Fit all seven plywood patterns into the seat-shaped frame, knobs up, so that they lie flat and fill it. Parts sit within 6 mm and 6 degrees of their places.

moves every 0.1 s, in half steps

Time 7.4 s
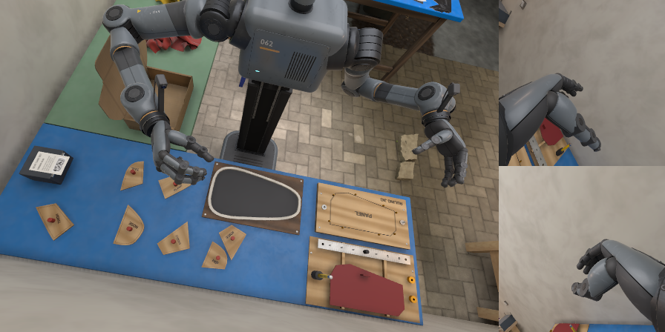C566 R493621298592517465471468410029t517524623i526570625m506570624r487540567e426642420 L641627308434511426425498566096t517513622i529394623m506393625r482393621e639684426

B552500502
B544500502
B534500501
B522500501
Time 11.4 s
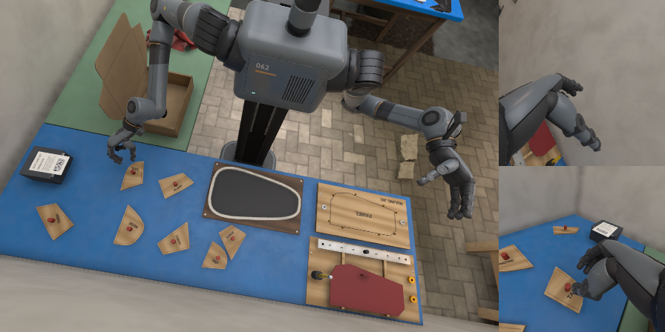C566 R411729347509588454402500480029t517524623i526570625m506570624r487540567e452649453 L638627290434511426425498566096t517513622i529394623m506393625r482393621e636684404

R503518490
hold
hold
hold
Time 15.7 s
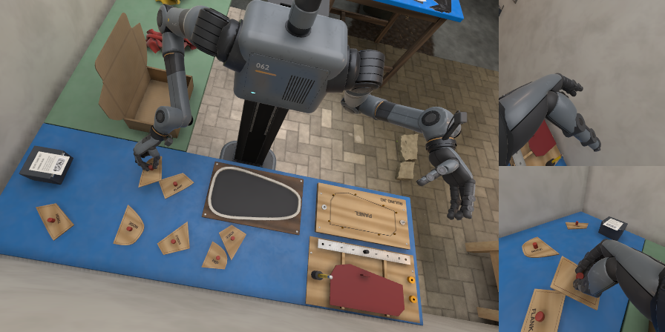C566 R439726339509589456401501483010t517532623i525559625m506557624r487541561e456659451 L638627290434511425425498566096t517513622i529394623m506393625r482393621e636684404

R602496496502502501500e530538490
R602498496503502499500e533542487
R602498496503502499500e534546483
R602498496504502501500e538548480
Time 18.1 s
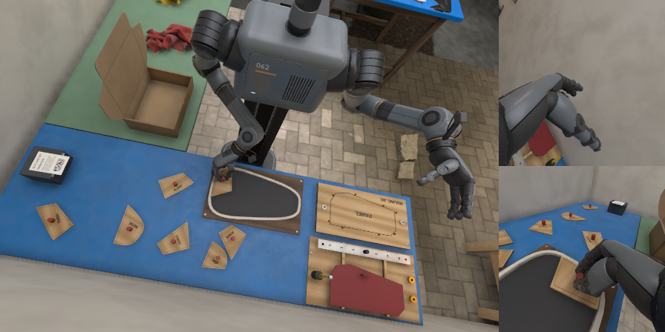C566 R507740336503588453400499491010t517532623i525559625m506557624r487541561e485686436 L638627290434511426425498566096t517513622i529394623m506393625r482393621e636684404

R497506501
hold
R497502501
Ri500496498m500499500
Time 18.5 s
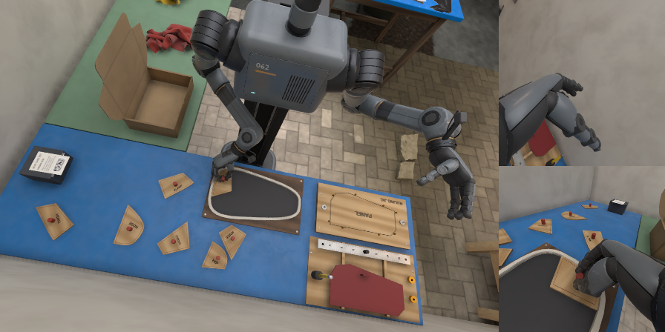C566 R506741336504588453400499491010t517532623i525559625m506557624r487541561e485686436 L638627290434511426425498566096t517513622i529394623m506393625r482393621e636684404

R499502502
hold
hold
Rt501503499i500497499
Rt500501500i500499500
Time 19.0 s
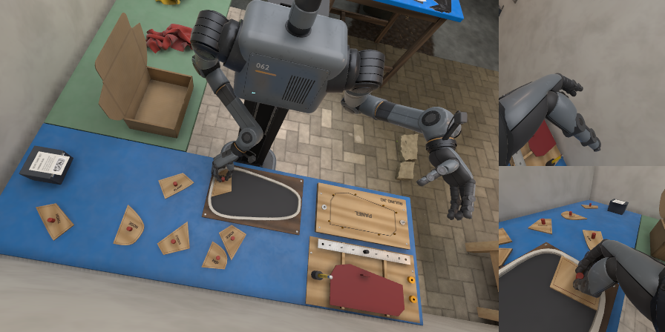C566 R506741336504588453400499491010t517531623i525558625m506557624r487541561e485686436 L638627290434511426425498566096t517513622i529394623m506393625r482393621e636684404

Rt500499500i500501500m500501500
R498498499t500499500i500501500m500502500
Rt500498500i500502500m500503500
R500494500t500498500i500503500m500503500
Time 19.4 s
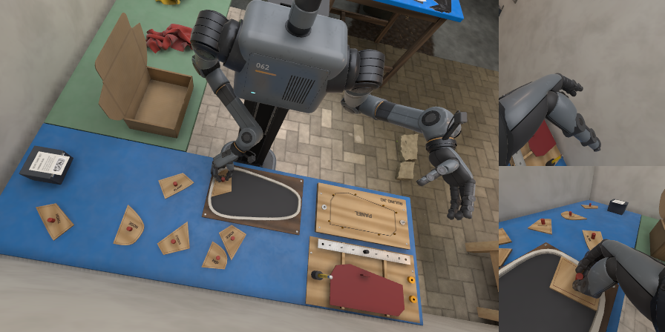C566 R506741336504588453400499491014t517529624i525560625m506559624r487541561e485686436 L638627290434511426425498566096t517513622i529394623m506393625r482393621e636684404

R500474500t500495500i501507500m500507500r500500501
R494452498t500493500i501509500m500510500r500499503e494496505
R471440487500496500500t500496500r500499504
R444442472498492499500r500499504
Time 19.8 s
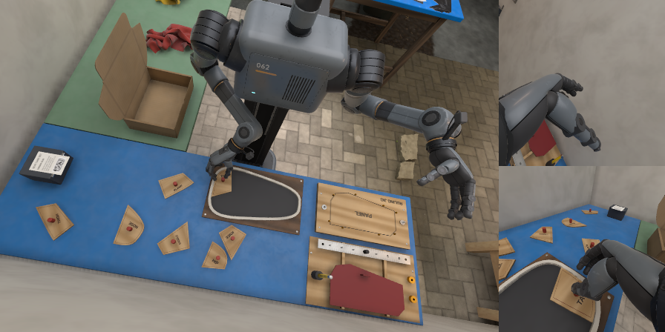C566 R503732335504588453401499490029t517523624i525569625m506568624r487540563e483685437 L638627290434511426425498566096t517513622i529394623m506393625r482393621e635684404

R422462461498490499500r500500503
R409482455498488499500
R405494454498486499500e435486486
R405498454498486499500e434484484
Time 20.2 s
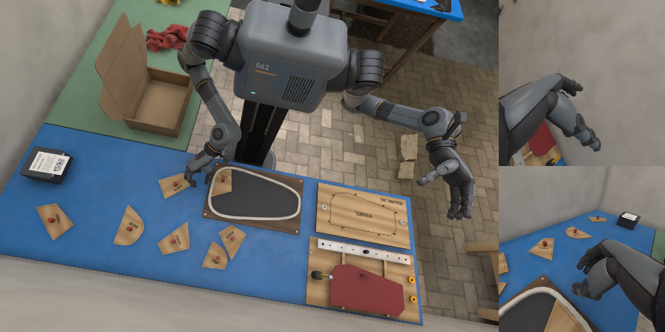C566 R484727326509588453402500481030t517524624i526570625m506570624r487540566e471682436 L638627290434511426425498566096t517513622i529394623m506393625r482393621e636684404

R406498452497486501500e440482484
R407500455499488502500e443480482
R407500455500488500500e444478478
R405500454498488499500e446478479
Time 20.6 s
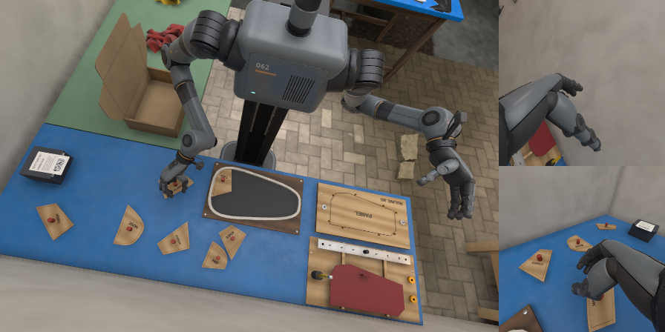C566 R463727315515588454404500470030t517524624i526570625m506570624r487540566e457678432 L638627290434511426425498566096t517513622i529394623m506393625r482393621e635684404

R407500455498488499500e446476477
R407500455500486500500e448474471
R407500455500486500500e451472470
R405500454498488499500e452470466
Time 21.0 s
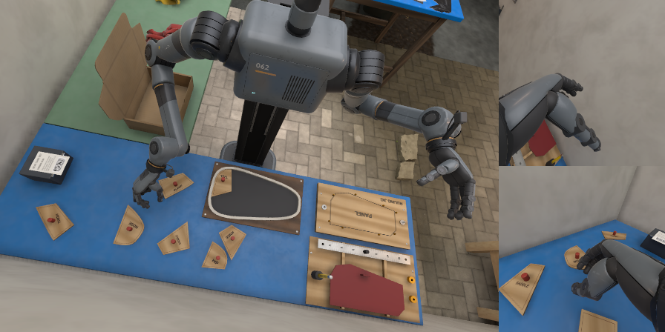C566 R440727304521587455409501459030t517524624i526570625m506570624r487540566e446672426 L638627290434511426425498566096t517513622i529394623m506393625r482393621e636684404

R405500454498488499500e454470461
R408504453500488500500e457470455
R413516448500488500500e465480445
R425528445498488499500e477492440
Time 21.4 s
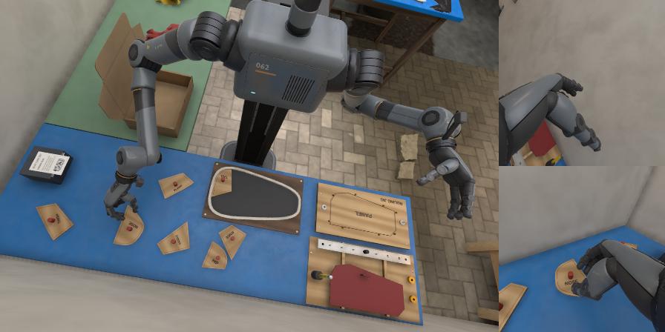C566 R420729293526586457413501451030t517524624i526570625m506570624r487540566e436666416 L638627290434511426425498566096t517513622i529394623m506393625r482393621e636684404

R457536455e495510448
R489538469499498502500
R504526487
hold
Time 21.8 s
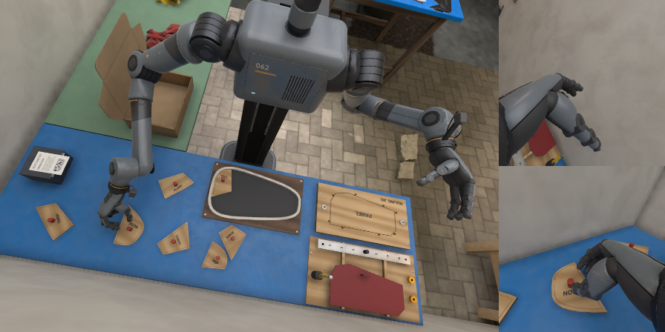C566 R416735288527586457414501449030t517524624i526570625m506570624r487540566e436669407 L638627289434511426425498566096t517513622i529394623m506393625r482393621e635684404

R501500503500500500500
hold
R500502500
hold
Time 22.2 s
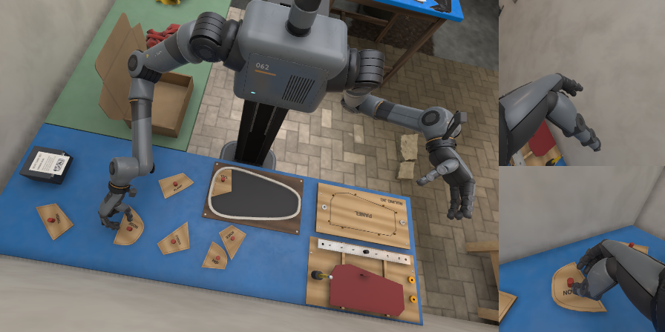C566 R416736288527586457414501449030t517524624i526570625m506570624r487540566e436669407 L638627290434511426425498566096t517513622i529394623m506393625r482393621e635684404

hold
R507516492t500506500i499495500m500496500
R510534482500502500500
R512538481i499494500m500495500
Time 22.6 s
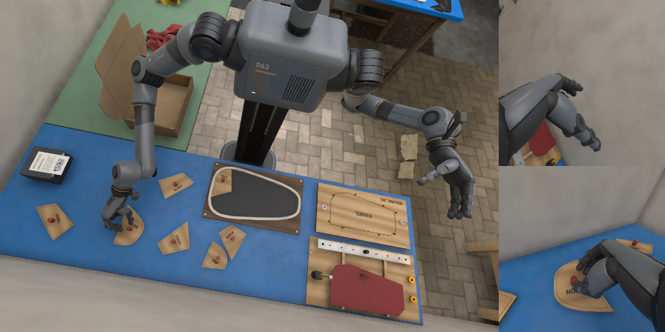C566 R418740285527586457414501449021t517528624i525566625m506566624r487540566e438672405 L638627290434511426425498566096t517513622i529394623m506393625r482393621e635684404

R512534483t500505500i499494500m500495500
R508522488t500504500i499494500m500495500
R503508497t500504500i499494500m500495500
R500504500t500499500i499494500m500496501
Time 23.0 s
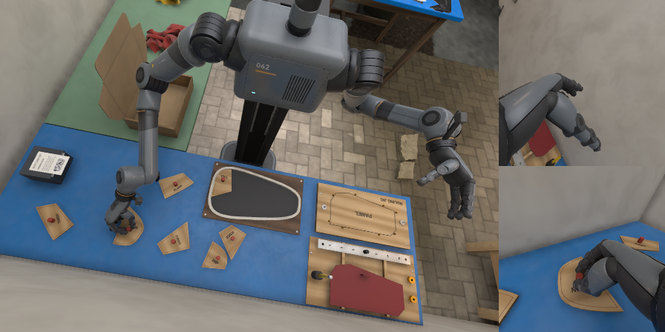C566 R419744283526586457414501449013t517531624i525559625m506561624r487540566e441676401 L638627290434511426425498566096t517513622i529394623m506393625r482393621e635684404

R500504500500500500500i500499500m500496501
Rm500495500
Ri500500499m500495500
Rm500495500
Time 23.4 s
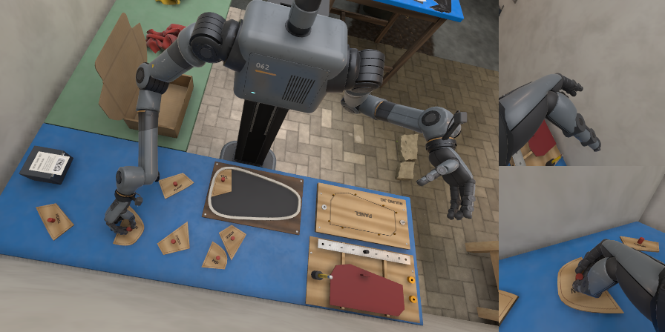C566 R419744283526586457414500449012t517529624i525558625m506556625r487540566e441676401 L638627290434511426425498566096t517513622i529394623m506393625r482393621e635684404

Rm500498500
Rt500507498i500497499m500499499
Rt501508498r500500497
hold
R499504502r500500497
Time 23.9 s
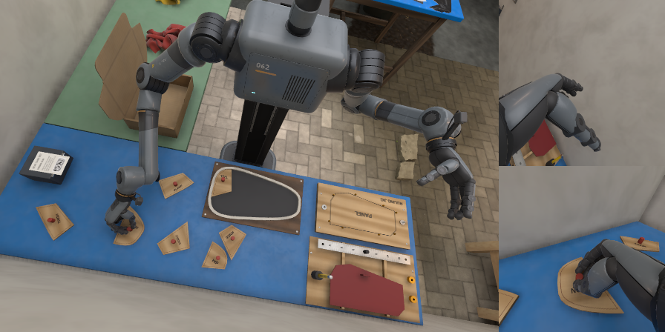C566 R419744283526586457414500449010t517530624i524557624m506556624r487540563e441676401 L638627290434511426425498566096t517513622i529394623m506393625r482393621e635684404

Rr500500497
hold
hold
R499476502r500501499
R503448503
